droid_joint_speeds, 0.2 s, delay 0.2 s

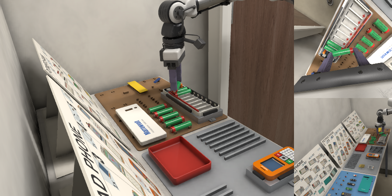R joints 93 101 -93 121 -82 82 46, 591 -224 83, 0 0 -100, 32 95 0, 64. Torso joints 610. Base. Camera 670 556 405, 3 -90 -43, -99 2 -10

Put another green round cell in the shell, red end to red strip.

[0.12, 0.09, -0.04, 0.12, 0.04, -0.10, 1.29, 0.51, 0.000, 0.000, 0.000, 0.00]
